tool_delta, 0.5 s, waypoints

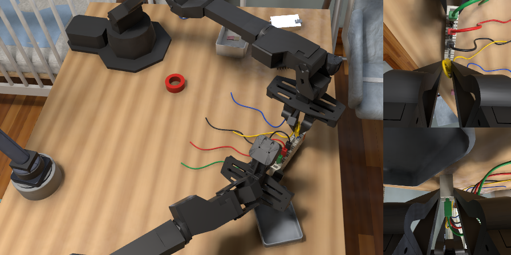R 116 800 460, 51 55 66, -79 0 61, 19. L 171 743 526, 2 100 2, -80 0 60, 11. Camera 833, -6 81 59, 100 8 0

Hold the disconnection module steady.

R500500500500500500496 L499501510499500500496
